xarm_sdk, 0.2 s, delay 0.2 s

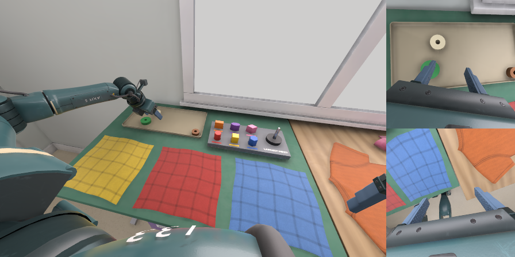R 328 -257 965, 0 0 -100, 0 -100 0, 110. L 544 440 842, 50 -3 -87, -7 -100 -1, 70. Base. Head 24 41. Camera 106 34 1249, 69 31 -66, 41 -91 0
right.set_servo_cartesian([328.0, -256.7, 965.4, -180.0, 0.0, 0.0])
right.set_gripper_position(850)
left.set_servo_cartesian([544.2, 440.2, 841.7, -179.6, -30.1, -4.1])
left.set_gripper_position(539)
base.move(0.0, 0.0, 0.0)
head.move(24.1, 41.2)

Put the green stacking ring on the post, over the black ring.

right.set_servo_cartesian([328.1, -256.7, 965.2, -180.0, 0.0, 0.0])
left.set_servo_cartesian([539.2, 489.5, 832.6, -179.5, -30.1, -4.1])
